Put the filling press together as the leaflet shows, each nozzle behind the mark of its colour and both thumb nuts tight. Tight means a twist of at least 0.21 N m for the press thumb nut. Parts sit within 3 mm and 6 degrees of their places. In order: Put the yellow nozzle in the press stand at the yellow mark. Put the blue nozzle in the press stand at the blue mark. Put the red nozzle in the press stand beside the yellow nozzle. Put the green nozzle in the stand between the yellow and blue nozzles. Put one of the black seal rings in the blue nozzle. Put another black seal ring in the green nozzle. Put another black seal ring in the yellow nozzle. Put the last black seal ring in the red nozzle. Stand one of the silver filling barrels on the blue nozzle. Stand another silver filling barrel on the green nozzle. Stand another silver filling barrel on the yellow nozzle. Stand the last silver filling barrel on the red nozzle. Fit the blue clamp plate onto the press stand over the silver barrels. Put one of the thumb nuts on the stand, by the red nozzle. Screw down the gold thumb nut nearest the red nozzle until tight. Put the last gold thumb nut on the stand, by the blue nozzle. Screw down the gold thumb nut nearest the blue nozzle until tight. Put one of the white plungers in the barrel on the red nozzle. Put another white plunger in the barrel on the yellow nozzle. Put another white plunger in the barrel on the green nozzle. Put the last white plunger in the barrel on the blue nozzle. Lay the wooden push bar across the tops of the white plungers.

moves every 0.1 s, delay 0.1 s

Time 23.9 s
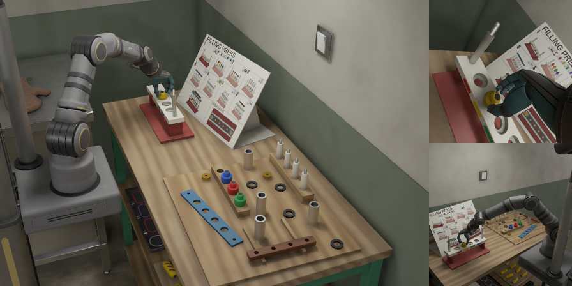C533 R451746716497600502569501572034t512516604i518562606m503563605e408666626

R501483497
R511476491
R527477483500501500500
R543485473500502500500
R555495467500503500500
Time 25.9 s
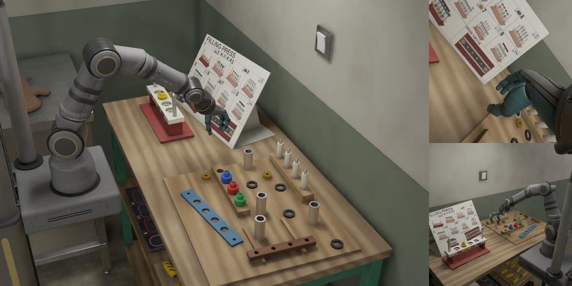C533 R503743638499600501578500563034t513516604i518562606m503563605e426655585

R514506427500503500500
R513507429
R513509432499502499500
R511514443499502499500
R507521458
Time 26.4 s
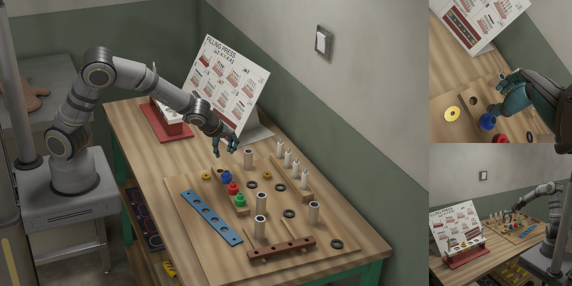C533 R509747609500600500580500560034t513516604i518562606m503563605e427657572

R504522475500501500500
R501516487
R500507494500501500500
hold
hold
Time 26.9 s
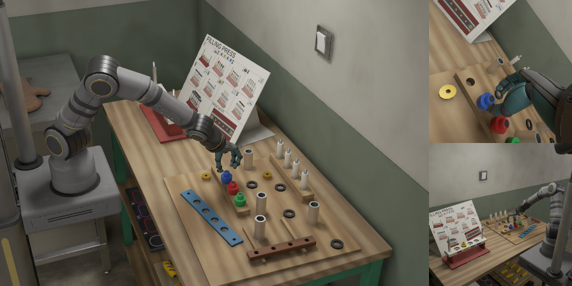C533 R511752603500600500581500559034t513516604i518562606m503563605e430659568

hold
hold
R499501499
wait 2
R499506499
R498511499
R498515499
R499515499
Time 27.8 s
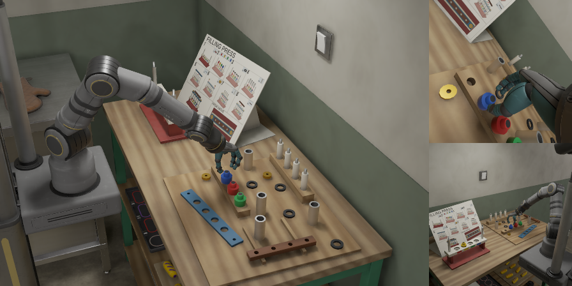C533 R510754603500600500581500559034t513516604i518562606m503563605e431660567

hold
R499506498
R499502498
hold
hold
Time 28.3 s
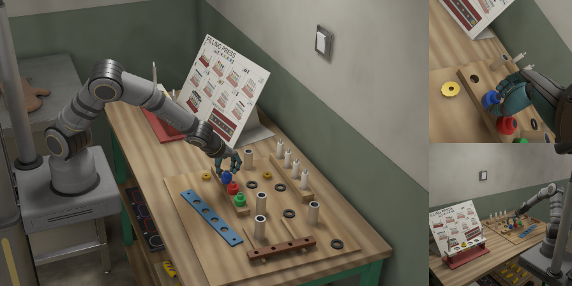C533 R510757603500600500581500559034t513516604i518562606m503563605e432662566

Rt500503500i500496500m500498500
Rt500505500i500494500m500495500
Rt500505500
Rt500505500i500494500m500495500
Rt500504500i500494500m500495500
Rt500504500i500494500m500495500
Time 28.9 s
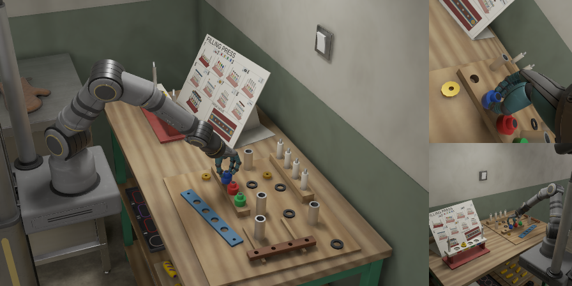C533 R510757603500600500581500559022t513522605i518555606m503557605e432662566

Rt500504500i500494500m500495500
Rt500499500i500498500m500495500
Rm500495500
Rm500495500
Rt500503500i499496499m500500499
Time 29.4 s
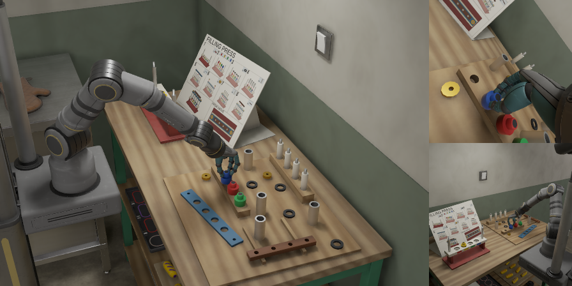C533 R510757603500600500581500559016t513522605i518552606m503550605e432662566

Rt500508498i499494498m500500499
Rt500511498i499493498m500499499
Rt500509498
R499499498m500497499
R499493498t501508498i500493498
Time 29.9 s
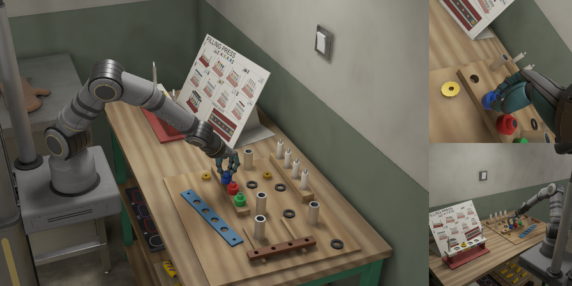C533 R510757603500600500581500559014t512524605i518551606m503550605e432662566

R499485499
R499476500
R497469504
R493466517
R487465533
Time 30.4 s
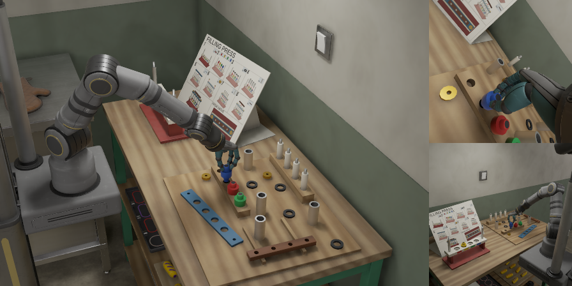C533 R510749604500600500581500559014t512524605i518550606m503550605e427657571

R482469546
R479472554
R478475556t501509498i499493498
R478476557t501510497i499492497
R478477557t502512497i499491497m501497499
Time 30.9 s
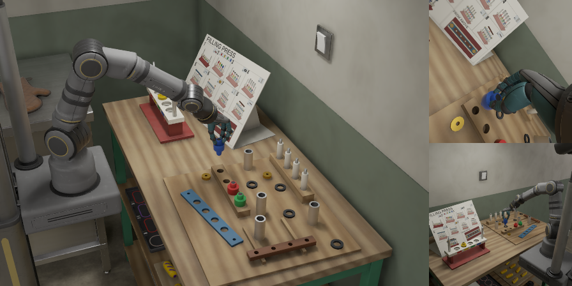C533 R503736626500600500581500559013t512524605i518550606m503550605e418652583

R478476557
R477476557
R476476556t501510498i499493498
R475476556t501511497i499492497
R473476555i499491497
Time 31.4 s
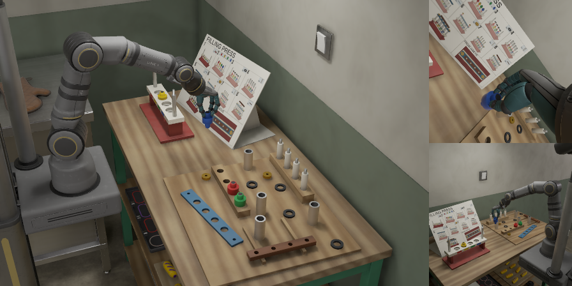C533 R493726651500600500581500559013t513524605i518550606m504550605e413651590

R471475554
R468476552
R465476550
R461477548
R457481545
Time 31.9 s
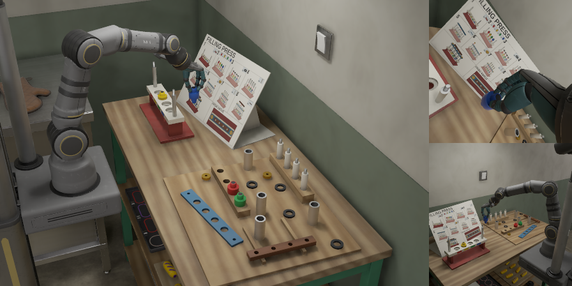C533 R480716675500600500581500559013t513524605i518550606m504550605e412651595

R454490541
R457512534
R464533526
R475549517
R485555509
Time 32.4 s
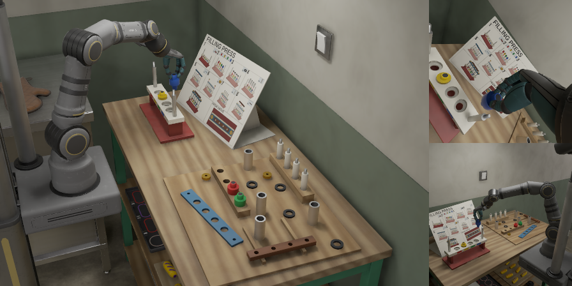C533 R463718691500600500581500559013t513524605i518550606m504550605e412653602

R492550503t502508498i499494498
R496541500t502509498
R498526499t502508498
Rm500498499
hold
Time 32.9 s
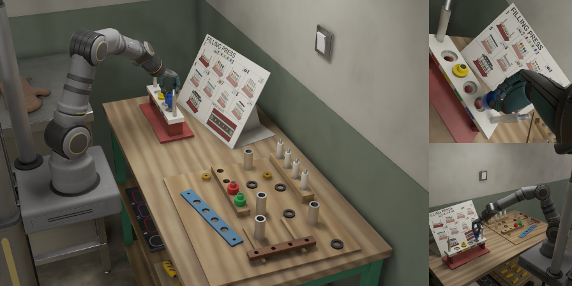C533 R460736693500600500581500559014t513524605i517550606m504550605e414655607

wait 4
R500499498
hold
hold
hold
R500507499500500501500t500509498
R501514499
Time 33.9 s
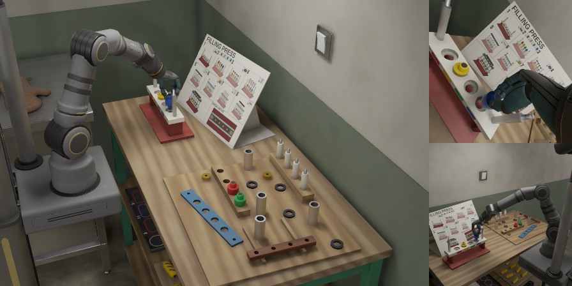C533 R460737693500600500581500559014t513524605i517550606m504550605e414656607

R501519499501500502500
R500518498
R499514498
R499511498500500500500
R500509498
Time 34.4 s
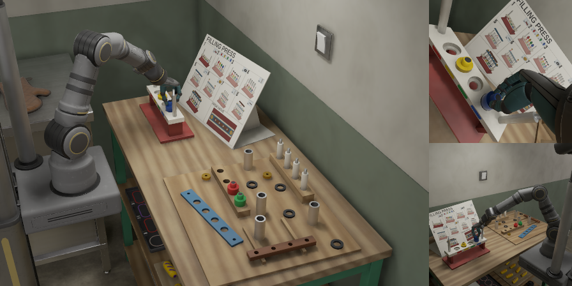C533 R461744693498600501581501559014t513524605i517550606m504550605e416657609

R500508499
hold
hold
hold
hold
Rt500504499i500497499m500499500
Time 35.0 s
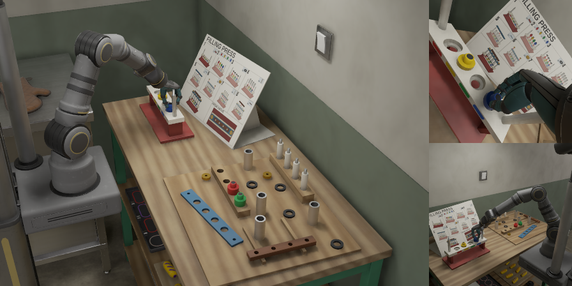C533 R461746693498600501581501559014t513524605i517550606m504550605e416658610

Rt501500500i500499500m500499500
R499500498t500499500i500501500m500501500
Rt500498500i500502500m500502500
Rt500498500i500502500m500503500
Rt500497500i500503500m500503500
Rt500493500i500510500m500509500
Rm500510500
